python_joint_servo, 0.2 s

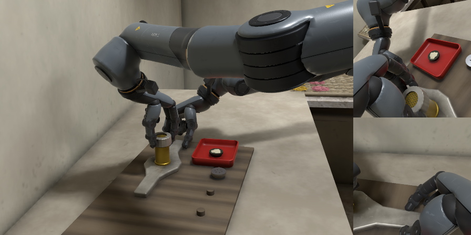R joints 48 21 -53 70 43 -43 60, 687 48 824, -10 52 -85, 100 5 -8, 14, tips 17 24 124, 25 64 124, 6 45 63, -14 43 56. L joints 66 41 -56 57 110 -78 -75, 657 163 889, 0 0 -100, 11 99 0, 39, tips 17 -18 124, 26 -74 125, 6 -73 125, -14 -42 57. Torso joints 647. Base. Camera 193 833 1230, 50 -80 -34, -85 -52 -4
right.servo_j([0.833, 0.362, -0.924, 1.222, 0.747, -0.756, 1.055])
right.gripper.move(0.014)
right.move_thumb(0.017, 0.024, 0.124)
right.move_index(0.025, 0.064, 0.124)
right.move_middle(0.006, 0.045, 0.063)
right.move_ring(-0.014, 0.043, 0.056)
left.servo_j([1.146, 0.718, -0.986, 0.997, 1.919, -1.354, -1.315])
left.gripper.move(0.039)
left.move_thumb(0.017, -0.018, 0.124)
left.move_index(0.026, -0.074, 0.125)
left.move_middle(0.006, -0.073, 0.125)
left.move_ring(-0.014, -0.042, 0.057)
torso.move(0.647)
base.move(0.000, 0.000, 0.000)

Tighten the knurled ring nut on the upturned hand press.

right.servo_j([0.830, 0.360, -0.926, 1.219, 0.743, -0.749, 1.053])
right.gripper.move(0.000)
right.move_thumb(0.020, 0.050, 0.116)
right.move_index(0.023, 0.038, 0.113)
left.servo_j([1.144, 0.722, -0.985, 1.006, 1.916, -1.342, -1.296])
left.move_thumb(0.017, -0.017, 0.123)
left.move_index(0.026, -0.075, 0.125)
left.move_middle(0.006, -0.074, 0.124)
left.move_ring(-0.013, -0.042, 0.057)
